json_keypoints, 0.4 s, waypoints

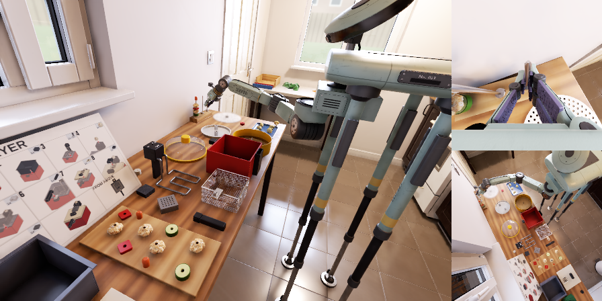R 900 -438 83, 62 -25 -74, -38 -93 0, 4. Base. Camera 248 925 546, 29 -83 -48, -93 -37 7
{"arm": {"points": [825.1, -408.1, 172.6, 904.1, -427.1, 83.5, 895.0, -449.3, 83.4]}, "base": [0.0, 0.0, 0.000]}

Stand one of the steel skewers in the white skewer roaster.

{"arm": {"points": [823.4, -423.0, 173.3, 900.8, -443.7, 83.4, 893.3, -462.2, 83.4]}, "base": [-0.2, 0.2, 0.000]}
